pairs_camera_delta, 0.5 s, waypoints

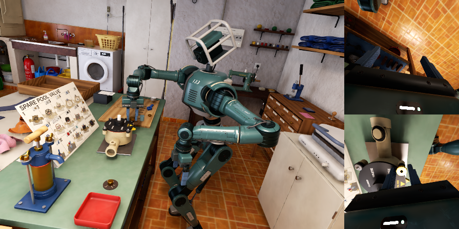R -221 21 1146, -12 92 38, 96 0 29, 33. L 32 259 916, -12 92 38, 27 40 -88, 110. Base. Camera 1437, 12 -92 -38

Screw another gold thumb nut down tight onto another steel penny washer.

R: position x=+1 y=-10 z=-4 rotation rx=+0.0 ry=+0.2 rz=+0.1 grip=+2 | L: position x=+0 y=+0 z=+0
